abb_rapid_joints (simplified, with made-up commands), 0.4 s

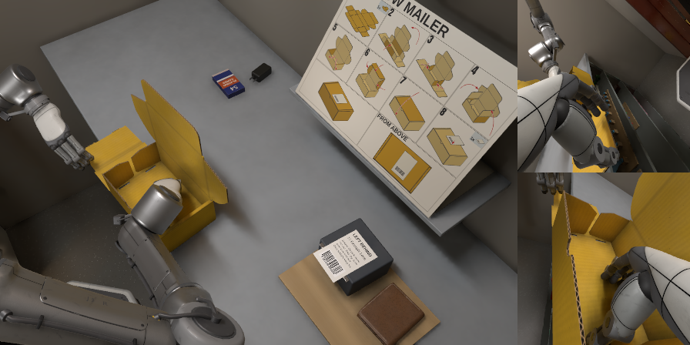R joints 45 46 -94 116 15 -38 48, 441 -43 807, -2 2 -100, 49 87 1, 86, tips 10 -1 133, 25 100 136, 6 101 134, -11 103 131. L joints 13 77 -79 117 -11 9 13, 333 247 815, 34 -23 -91, 10 97 -21, 61, tips 12 -12 134, 25 -90 136, 6 -89 135, -11 -90 131. Torso joints 822. Base. Camera 312 -652 1772, 32 49 -81, 82 -57 -2
T_ROB_R: MoveAbsJ [44.6,46.1,-93.7,116.4,14.8,-37.8,48.4], v10, fine, tool0;
T_ROB_R: g_MoveTo 86.0;
T_ROB_R: Set_thumb [10.1,-1.5,133.3];
T_ROB_R: Set_index [24.7,100.0,135.7];
T_ROB_R: Set_middle [6.4,101.4,133.7];
T_ROB_R: Set_ring [-11.4,103.1,130.9];
T_ROB_L: MoveAbsJ [12.9,76.9,-78.6,117.3,-11.4,9.1,13.4], v10, fine, tool0;
T_ROB_L: g_MoveTo 61.2;
T_ROB_L: Set_thumb [12.3,-12.2,133.6];
T_ROB_L: Set_index [25.0,-89.7,135.5];
T_ROB_L: Set_middle [6.4,-89.4,135.3];
T_ROB_L: Set_ring [-11.2,-90.1,131.3];
Set_torso [821.6];
Set_base [0.0,0.0,0.0];

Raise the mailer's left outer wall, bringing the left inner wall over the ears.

T_ROB_R: MoveAbsJ [44.3,45.6,-94.1,115.0,15.2,-37.3,48.1], v20, fine, tool0;
T_ROB_R: g_MoveTo 84.8;
T_ROB_R: Set_thumb [10.1,1.5,133.6];
T_ROB_R: Set_index [24.7,101.8,135.5];
T_ROB_R: Set_middle [6.4,102.1,134.8];
T_ROB_R: Set_ring [-11.5,102.9,130.9];
T_ROB_L: MoveAbsJ [-2.1,73.0,-68.5,118.2,-19.2,-1.4,3.7], v150, fine, tool0;
T_ROB_L: g_MoveTo 61.6;
T_ROB_L: Set_thumb [12.4,-12.0,133.6];
T_ROB_L: Set_index [25.0,-90.4,135.4];
T_ROB_L: Set_middle [6.8,-89.9,135.7];
T_ROB_L: Set_ring [-11.1,-91.0,131.1];
Set_base [0.1,0.0,0.0];
